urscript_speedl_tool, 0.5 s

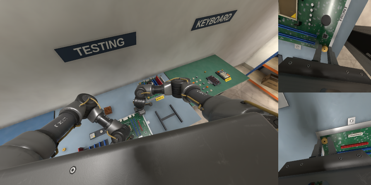R 5 771 292, 0 100 0, 43 0 -90, 19. L -111 772 26, 0 100 0, 47 0 -88, 19. Base. Camera 813, 0 84 55, 100 0 0

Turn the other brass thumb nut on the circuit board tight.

speedl(in_tool([0.000, 0.000, 0.002, 0.00, 0.00, -0.28]), a=5) # right
rq_move(255) # right
speedl(in_tool([0.000, 0.000, 0.000, 0.00, 0.00, -0.01]), a=5) # left
rq_move(254) # left
set_base([0.000, 0.000, 0.000])
